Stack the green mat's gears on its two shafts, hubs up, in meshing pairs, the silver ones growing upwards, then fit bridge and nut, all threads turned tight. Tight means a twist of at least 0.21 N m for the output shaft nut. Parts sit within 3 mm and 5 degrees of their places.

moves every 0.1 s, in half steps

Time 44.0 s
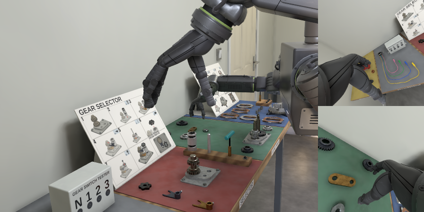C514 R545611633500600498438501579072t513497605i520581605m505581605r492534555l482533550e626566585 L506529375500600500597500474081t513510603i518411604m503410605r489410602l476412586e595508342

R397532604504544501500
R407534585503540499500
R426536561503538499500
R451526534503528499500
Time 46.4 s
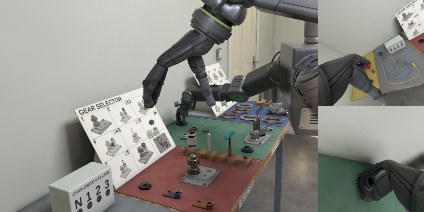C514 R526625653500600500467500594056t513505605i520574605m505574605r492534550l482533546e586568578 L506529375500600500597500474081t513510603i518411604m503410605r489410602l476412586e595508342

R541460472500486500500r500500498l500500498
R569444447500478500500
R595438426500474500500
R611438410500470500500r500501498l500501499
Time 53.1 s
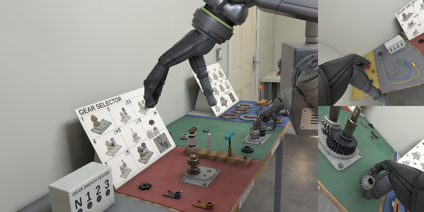C514 R628625610500600500409500541043t512512605i520568605m505568605r492534556l482533550e677578534 L507529375500600500597500474081t513510603i518411604m503410605r489410602l476412586e594508342

Rt500504500i500499500m500499500
R500504500t501513498i499496499m500496499r500500498l501500498
R500502500t502523495i499492499m500491498
Rt502524495i499490499m500490498r500500497
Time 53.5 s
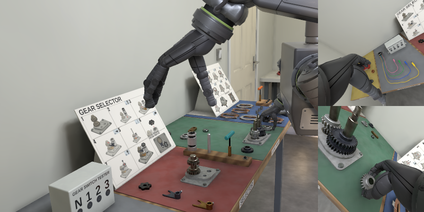C514 R628625610500600500409500541041t512513605i520567605m505567605r492534555l482533550e677578534 L507529375500600500597500474081t513510603i518411604m503410605r489410602l476412586e594508342

Rt502523494i499488498m500488497l501500498
R499498502i499487498r500500498
R497476501r500500498l500500498
R497448498t502519496i499490499m500491498r500500498l500500498
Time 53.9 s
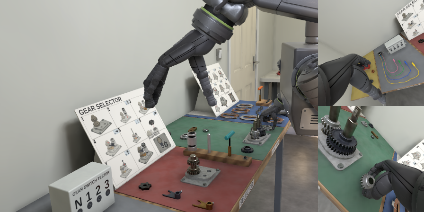C514 R628624610500600500409500541039t512515604i520566605m505567605r492533552l482533547e677578534 L507529375500600500597500474081t513510603i518411604m503410605r489410602l476412586e594508342

R491412489t502516497i499492499m500492498r500500498l500500498
R484384477498496499500r500500498
R471376461498484499500t502518496i499490498m500491498r500500498l500500498
R457380442500472500500t502521495i499489498m500490498r500501498
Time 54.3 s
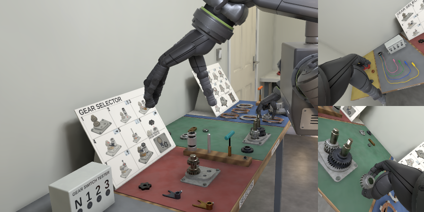C514 R625607606500600500407500537040t513514604i520566605m505567605r492533549l482533545e680573535 L507529375500600500597500474081t513510603i518411604m503410605r489410602l476412586e594508342

R443396423500462500500t502523494i498488498m500489497l500501499
R431414408500458500500r500501499l500501499
R421436394499454502500r500501499
R416456388499454502500t502523495l500501499
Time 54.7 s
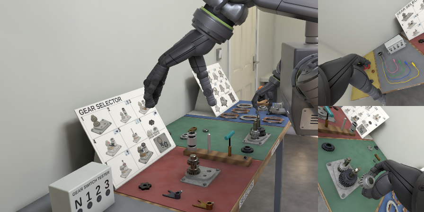C514 R615594592500600501401500516039t513515604i520566605m505566605r492535548l482534543e683568535 L507529375500600500597500474081t513510603i518411604m503410605r489410602l476412586e594508342

R414480387499454502500
R420502393499458502500
R441530419499468502500r499501499
R462548448
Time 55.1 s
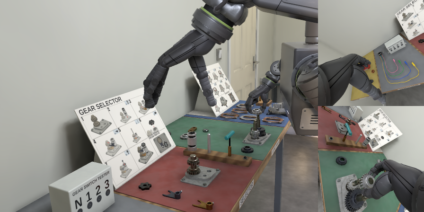C514 R604594577500600501400500496039t513515605i520566605m505566605r491535547l482535543e682569536 L507529375500600500597500474081t513510603i518411604m503410605r489410602l476412586e594508342

R482544476
R492528490
hold
hold
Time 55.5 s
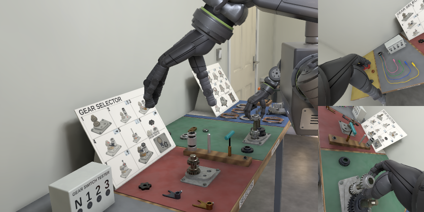C514 R602599575499600501400499493039t513514605i520566605m505566605r491536547l482535543e682571535 L507529375500600500597500474081t513510603i518411604m503410605r489410602l476412586e594508342

hold
hold
R501512503498500499500
R501526503
R501544503
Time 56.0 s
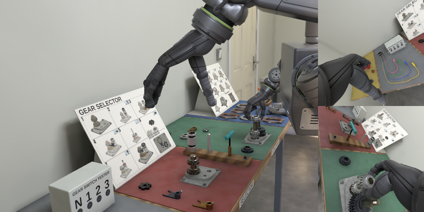C514 R602601575500600500400500493039t513514605i520566605m505566605r491536547l482535543e681571534 L507529375500600500597500474081t513510603i518411604m503410605r489410602l476412586e594508342

R499556502
R499560502
R500556500t501517496i499491499m500492498
R500538500t500506500i500497500m500497500
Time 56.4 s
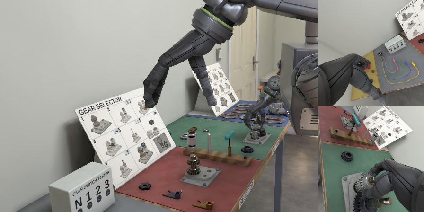C514 R602610576500600500400500493040t513514605i520566605m505566605r491536547l482535543e680574532 L507529375500600500597500474081t513510603i518411604m503410605r489410602l476412586e594508342

R500520500t500499500i500501500m500501500
Rt500499500i500501500m500501500
Rt500499500i500502500m500502500
Rt500498500i500502500m500502500
Rt500495500i500505500m500505500r500499501l500500501
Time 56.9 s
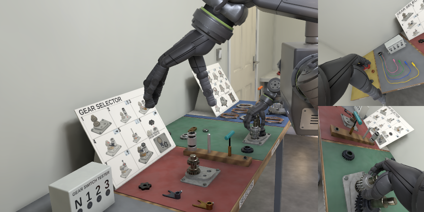C514 R602612576500600500400500493046t513511605i520569605m505569605r491536547l482535543e680575532 L507529375500600500597500474081t513510603i518411604m503410605r489410602l476412586e594508342

Rr501498503l501498502
Rt500497500i500501500m500501500r500499505l501498504
R501494503t500496500i500502500m500502500l500499503
R500472500t500493500i500505500m500505500r500500502l500500502
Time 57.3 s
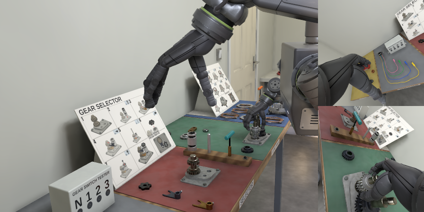C514 R602611576500600500400500493054t513506605i520573605m505573605r491534552l482533546e680575532 L507529375500600500597500474081t513510603i518411604m503410605r489410602l476412586e594508342

R499442502r500500502l500500501
R484410506500502500500l500500501
R464394514r500500502l500500501
R429418527500508500500r500500502l501500501
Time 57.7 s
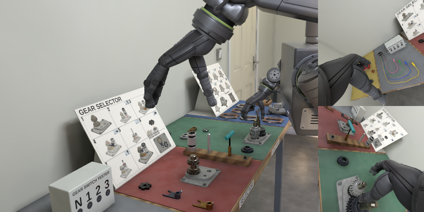C514 R599599577500600500400500494064t513501605i520577605m505577605r492534554l482533548e681572537 L507529374500600500597500474081t513510603i518411604m503410605r489410602l476412586e594508342

R394456540500512500500l501500501
R370494550499516502500r500500502l500500501
R358516554499514502500l500500502
R355526555500512500500e405486627
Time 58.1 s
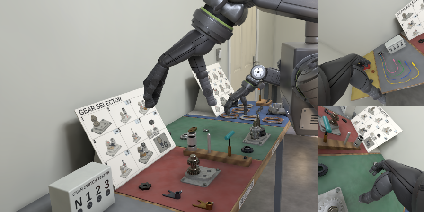C514 R580597584500600499400500501064t513501605i520577605m505577605r492534556l482533549e671571556 L507529375500600500597500474081t513510603i518411604m503410605r489410602l476412586e595508342

R353530554502512501500e397476621
R356534553502512501500
R356536553502512501500
R356536553502512501500
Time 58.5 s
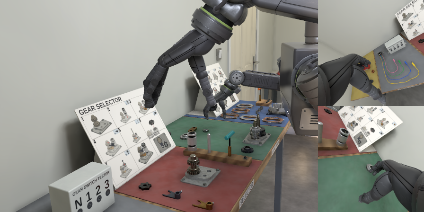C514 R558602592500600498400500507064t513501605i520577605m505577605r492534556l482533550e655567574 L507529375500600500597500474081t513510603i518411604m503410605r489410602l476412586e594508342

R356536553503512502500
R366534552503512502500
R382530554503514502500e383464549
R390528556503514502500e385532514
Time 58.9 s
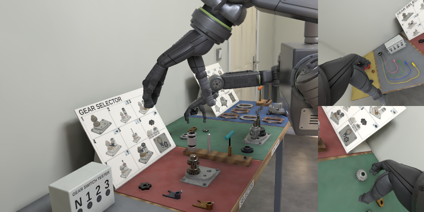C514 R537608600500600499401501513064t513501605i520577605m505577605r492534556l482533550e635557587 L506529375500600500597500474081t513510603i518411604m503410605r489410602l476412586e595508342

R380528557503514502500
R366532552503512502500
R355536547502510501500
R358540542502508501500
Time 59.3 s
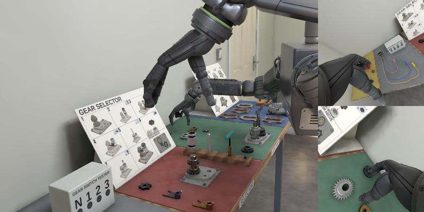C514 R518613609500600499402500521064t513501605i520577605m505577605r492534556l482533550e615569585 L506529375500600500597500474081t513510603i518411604m503410605r489410602l476412586e594508342

R372546537502510501500
R400542527
R438528514504506501500
hold
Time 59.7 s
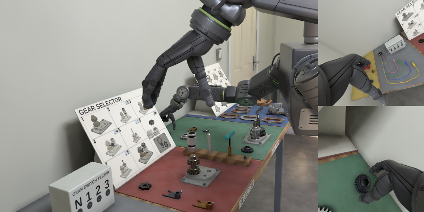C514 R503619614500600499403500525064t513501605i520577605m505577605r492534556l482533550e594573578 L506529375500600500597500474081t513510603i518411604m503410605r489410602l476412586e595508342

hold
hold
hold
hold
R501514498t500503500i500497500m500497500
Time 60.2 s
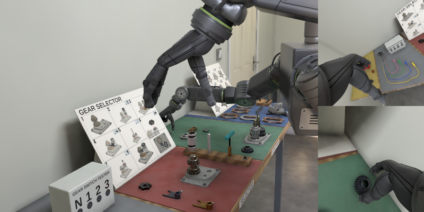C514 R502619614500600500403500525064t513501605i520577605m505577605r492534556l482533550e592573578 L506529375500600500597500474081t513510603i518411604m503410605r489410602l476412586e595508342

R501526498t500504500r500500499
R502534497t500501500m500498500
R501530498t500504500i500497500m500497500
R501522498t500509500i500492500m500491500
